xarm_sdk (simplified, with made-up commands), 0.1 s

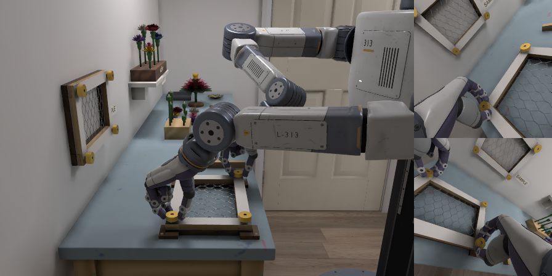R 497 -14 42, 0 0 -100, 86 -52 0, 17, tips 16 30 124, 24 62 125, 6 62 125, -10 43 56, -22 42 51. L 691 136 43, 0 0 -100, -77 64 0, 17, tips 17 -29 124, 23 -59 125, 6 -62 125, -10 -43 56, -22 -42 51. Base. Camera 781 732 399, -25 -91 -32, -96 26 0
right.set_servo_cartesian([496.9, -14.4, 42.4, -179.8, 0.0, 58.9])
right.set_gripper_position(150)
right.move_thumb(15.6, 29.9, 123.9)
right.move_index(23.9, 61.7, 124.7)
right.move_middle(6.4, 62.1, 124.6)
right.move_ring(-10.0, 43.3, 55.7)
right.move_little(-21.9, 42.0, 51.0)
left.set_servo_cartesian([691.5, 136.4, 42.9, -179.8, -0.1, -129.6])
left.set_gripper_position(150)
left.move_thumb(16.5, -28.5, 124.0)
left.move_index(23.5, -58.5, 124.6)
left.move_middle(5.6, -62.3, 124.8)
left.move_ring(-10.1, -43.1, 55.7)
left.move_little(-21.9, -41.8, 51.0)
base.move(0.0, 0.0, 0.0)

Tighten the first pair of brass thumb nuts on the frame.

right.set_servo_cartesian([496.5, -15.5, 42.4, -179.8, 0.0, 53.4])
right.set_gripper_position(14)
right.move_thumb(21.8, 55.0, 114.8)
right.move_index(21.2, 48.4, 119.8)
right.move_middle(5.7, 49.8, 119.2)
right.move_ring(-10.3, 42.7, 55.8)
right.move_little(-21.6, 42.1, 51.1)
left.set_servo_cartesian([691.5, 136.6, 42.8, -179.8, -0.1, -129.9])
left.set_gripper_position(188)
left.move_thumb(15.5, -25.5, 124.0)
left.move_index(23.5, -61.5, 124.6)
left.move_middle(5.6, -65.3, 124.8)
left.move_ring(-10.4, -42.6, 55.8)
left.move_little(-21.2, -41.0, 51.7)
base.move(0.1, -0.1, 0.0)
